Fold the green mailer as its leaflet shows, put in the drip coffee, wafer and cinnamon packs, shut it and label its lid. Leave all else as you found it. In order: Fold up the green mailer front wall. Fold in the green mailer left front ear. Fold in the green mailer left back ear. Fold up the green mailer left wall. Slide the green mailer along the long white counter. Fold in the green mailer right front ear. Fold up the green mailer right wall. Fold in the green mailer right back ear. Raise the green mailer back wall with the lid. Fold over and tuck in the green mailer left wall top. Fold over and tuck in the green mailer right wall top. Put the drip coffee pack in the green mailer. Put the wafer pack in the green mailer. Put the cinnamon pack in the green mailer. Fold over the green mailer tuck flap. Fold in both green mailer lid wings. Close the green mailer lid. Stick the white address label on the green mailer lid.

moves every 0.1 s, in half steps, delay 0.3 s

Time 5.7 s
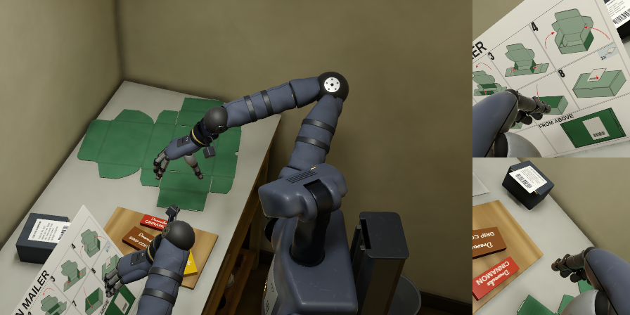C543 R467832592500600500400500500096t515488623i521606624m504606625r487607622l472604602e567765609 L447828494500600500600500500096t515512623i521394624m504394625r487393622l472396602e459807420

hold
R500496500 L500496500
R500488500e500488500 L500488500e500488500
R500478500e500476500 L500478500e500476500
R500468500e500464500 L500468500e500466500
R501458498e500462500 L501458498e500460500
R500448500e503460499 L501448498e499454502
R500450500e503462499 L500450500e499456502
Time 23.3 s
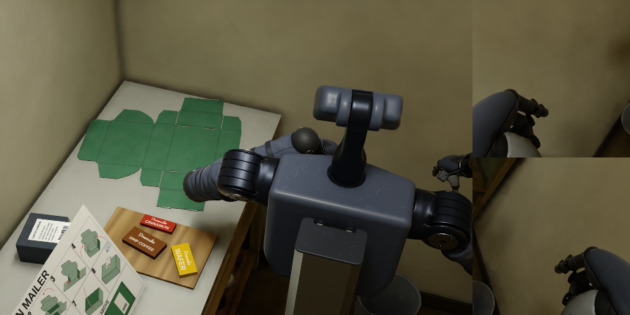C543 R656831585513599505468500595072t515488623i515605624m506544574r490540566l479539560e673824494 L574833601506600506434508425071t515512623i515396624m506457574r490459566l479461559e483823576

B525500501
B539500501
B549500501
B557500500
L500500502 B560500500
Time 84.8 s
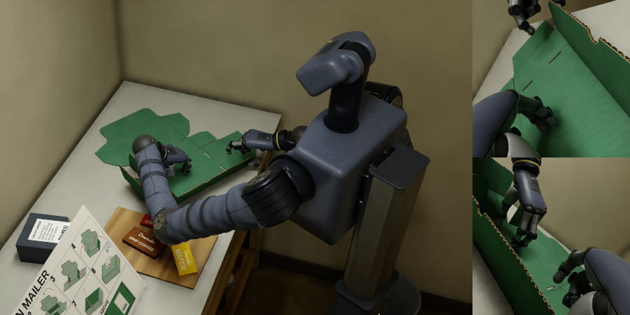C543 R508860643450586508414450513042t516508617i515586618m506544574r490540566l479539560e628833623 L460866626492599513424502435058t515490625i524417626m507416625r490460566l479461560e466818533

R447492500499452498500e430482557
R443492484497448499500t498501500 Li500494501
R438498463494446499500
R439506450491450497500 Lt503497500
R452512443488460493500
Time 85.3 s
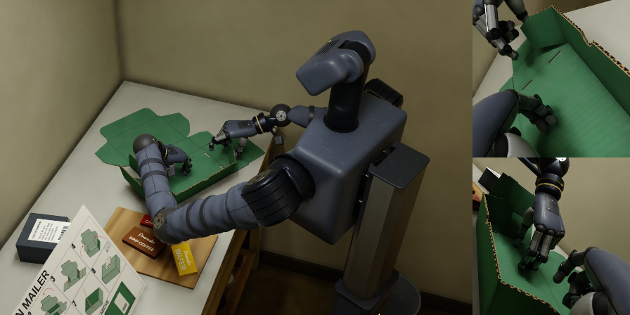C543 R494857644453587487416451476043t516507618i515586619m506544574r490540566l479539560e611824648 L460867626491599512424501435059t515490624i524416625m507416625r490460566l479461560e465818533

R466518443488472493500
R480522446487480492500t500501499 Li500494500
R487520456490486492500
R493514476
R498504504500502500500t501500500
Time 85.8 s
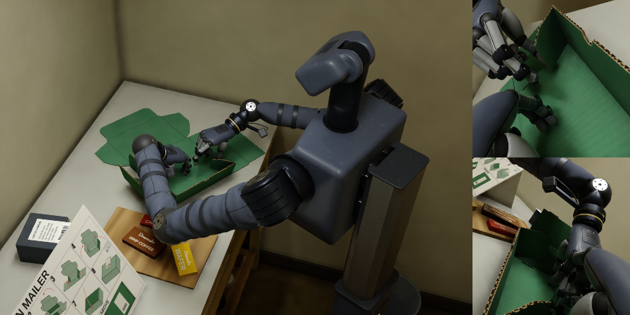C543 R483859630464586465428450452043t514507618i515586619m506544574r490540566l479539560e593826647 L460866626492599512424502435059t515490624i524416625m507416625r490460566l479461560e465818533

R505490543506510505500
R515482572511518509500
R537478586514528510500
R550470580515534504500t501502496i500497496e592472524 Lt503498501
R543448553513534491500t501504500i500495500m500500499r500500499l500500499 Li499494501
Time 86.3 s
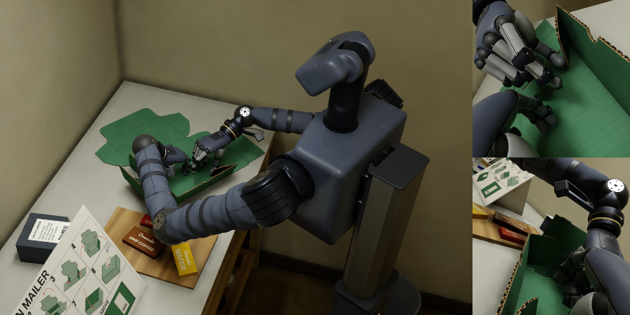C543 R483859629465586464428450451042t514508617i515586619m506544574r490540566l479539560e594827647 L460867626492599512424502435059t515490624i524416625m507416625r490460566l479461560e465818533

R524436535509530482500t500500499i500499499m500499500r499500500l501500500
R500458546508522480500t500504493i500497493m500500501r499500500l501500500
R495494564509512477500t501508498i501492498m500500499r500500499l500500499 Lt504497500i500493500
R520528576507502475500t500499499i500501499m500500499r501500500l500500499
R551544581507494478500t500501500i500500499m500500499l500500501
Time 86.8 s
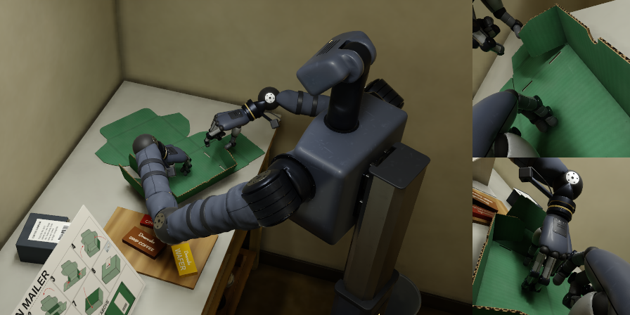C543 R493846645462592486415460467038t515510616i515583617m506543574r490540566l479539559e608816656 L460866626492599513424502435059t514490625i523417626m507416625r490460566l479461560e465818533

R567552580507492478500t500508497i501492496m500500499r500500499l500500499
R565550574507492478500t500501497i500500498m500500501r500500501l500500501 Lt504499500
R554546565506492481500t500504498i500497499m500500499r500500499l500500499
R541536552505492487500t499495500i499505500m500500501r500500501l500500501
R520522530t500502500i500497499m500500499r500500499l500500499 Lt504498501
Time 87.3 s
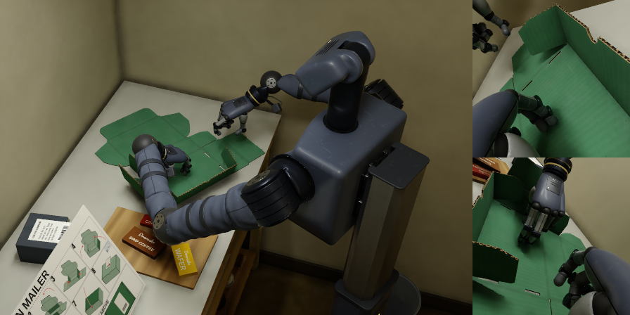C543 R503853663480598493409479465029t515516612i516577612m506543573r490540565l479539559e610811660 L460866626492599512424502435059t515490624i524416626m507416625r490460566l479461560e465818533

Rt501506499i501493497m500500497r500500497l501500497
R498504504501500497500t501497499i500503499m500500499r500500499l501500500 Li500493500
Rt500495499m500500502r500500502l500500502
R496504505r500500502l500500502
Rl500500501
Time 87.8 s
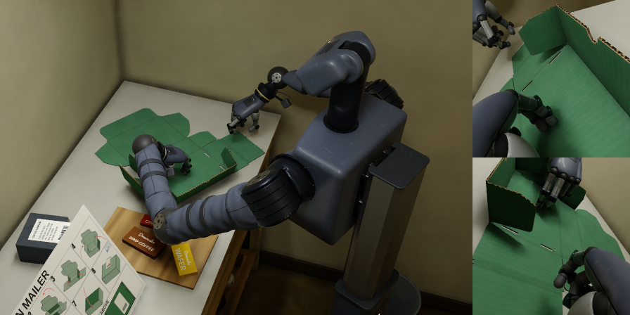C543 R513860673489599496409489460022t516521610i516572609m506543571r491540564l479539557e612809661 L460866626492599512424502435059t515490625i524416625m507416625r490460566l479461560e465818533

hold
R496506505 Lt505499500
hold
hold
R500524507497498502500
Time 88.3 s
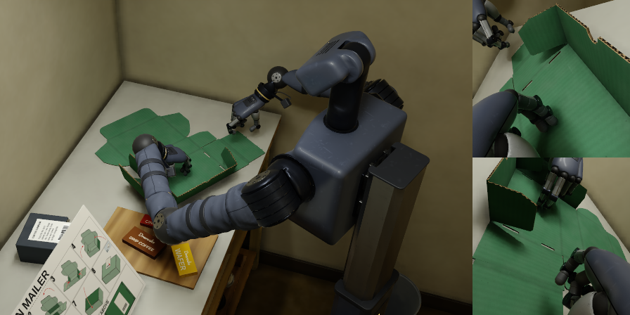C543 R513861673490599496409489460032t515515609i515580610m506543574r491540566l479539559e612809661 L460866626492599512424502435059t515490625i524416625m507416625r490460566l479461560e465818533

R504544509496494505500 Li500493500
R504546509498494504500
R502538506
R499532506498498501500
R497528502
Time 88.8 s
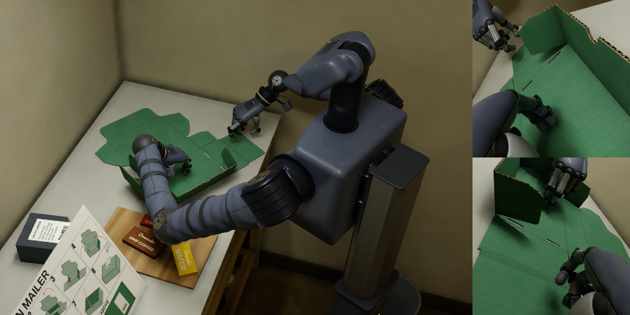C543 R514867674488599494411486457032t515514609i515580610m506543574r491540566l479539559e611812659 L460867626492599512424502435059t515490624i524416625m507416625r490460566l479461560e465818533

R490516500498500501500
R485512493498500504500
R482512491496500505500t500499501
R483510490495500506500
R487508492492500510500t501499501
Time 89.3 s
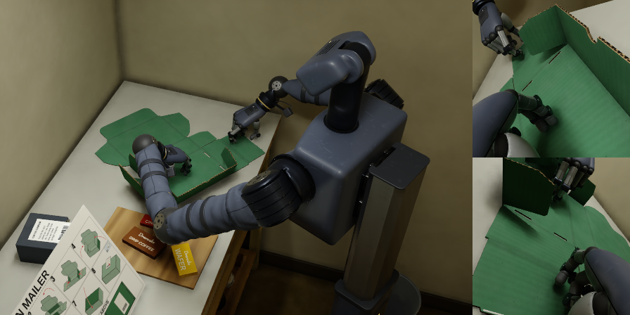C543 R513870673485599494411484456032t515515608i515580610m506543574r491540566l479539559e610814658 L460867626492599513424502435059t515490624i524416625m507416625r490460566l479461560e465818533

R488506494490500514500
R489506495490500517500 Li500492500
R489504495490500517500t502502500
R489502495491500516500t502503500 L498534497t505498501i500491500
R492500496490500514500t503504500 L499534498
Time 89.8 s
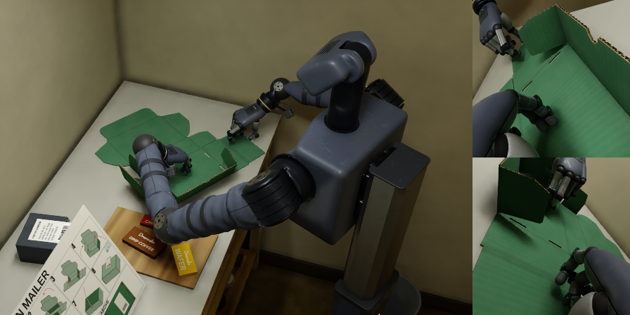C543 R512869673476597489413474458036t514511609i515580610m506543574r491540566l479539559e611816656 L460867626492599512424502435059t515491624i524417625m507416625r490460566l479461560e465818533

R492498496490500514500t503505499
R491494497492500513500 Li501491500
R488490493492500510500t503506498
R484484491e504496502
R476472483502500492500t503507497 Lt504497500
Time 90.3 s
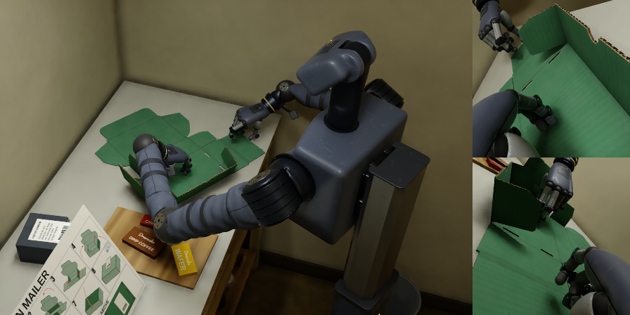C543 R513867673465592484417461459036t515511610i516580610m506543574r491540566l479539559e613818653 L460866626491599512424501435059t515491625i524416625m507416625r490460566l479461560e465818533

R462460473510500476500t503508497
R446458460516500463500t503508497
R435468448518500456500t503508497
R430486444515500465500t503508498 Li500490501
R434502450510502479500t502505499i500499500 Lt504496500
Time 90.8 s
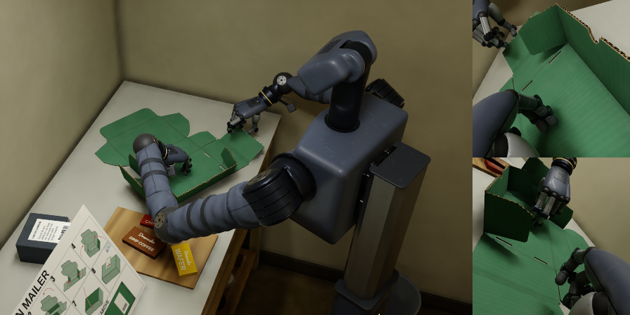C543 R510860671475596489414472458035t515511609i515580610m506543574r491540566l479539559e613813657 L460866627491599512424501435060t515491625i524417625m507416625r490460566l479461560e465818533

R453508474502508492500t500499500i500498497
R468496503497514502500t500499500i501496497
R483484528496520508500t499502500i500499501 Li500494499
R489482544498526508500t499506499i500496501m500500498r499500498l500500498 L503536501t504500500
R481486554497530507500t500511498i501492500m500500497r500500497
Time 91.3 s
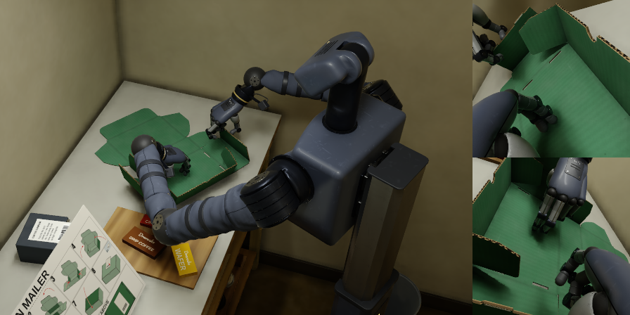C543 R497855661497600499409497459029t517517607i516578608m506543574r491540566l479539559e597809663 L459866626492599513424502435058t515488624i524414626m507416625r490460566l479461560e465818533

R469494560497530507500t501516496i502485496m500500497r500500497l501500497 Li500493500
R452514562498526504500t502498501i500500499m500500502r500500502l500500502 Li501493500
R444532556500522500500t500490502i499509500r500500502l500500502 L501534497
R454542539502514499500t499487503r500500502 Lt504498501i500494500
R471540522t499496500i500504500r500500501
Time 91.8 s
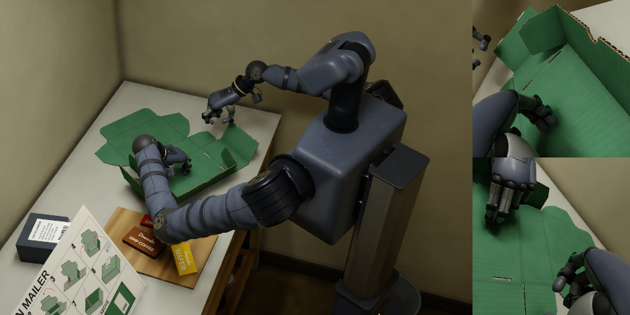C543 R490851675489599498402489485011t517529604i517566607m506543572r490540563l479539557e594809663 L460867626492599512424502435059t515490624i524415625m507416625r490460566l479461560e465818533

R484536511t498495502i499504502
R488530508t499496502
R492520506
R495510503
Li501494501
